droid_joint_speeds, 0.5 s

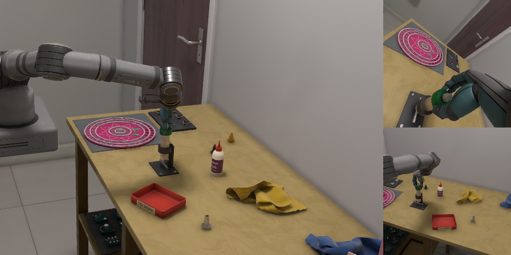R joints 77 69 71 81 -29 65 -79, 486 -181 937, 0 -2 -100, 44 90 -2, 31, tips 15 17 104, 20 60 106, 5 60 105. Torso joints 578. Base. Camera -109 -1623 1618, 39 83 -39, 91 -40 7

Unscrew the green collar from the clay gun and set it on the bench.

[-0.44, 0.13, -0.05, -0.63, -0.11, 0.71, -0.73, 0.80, -0.002, -0.002, 0.000, 0.000, 0.000, 0.000, 0.000, 0.000, 0.000, 0.000, 0.000, 0.000, 0.000]
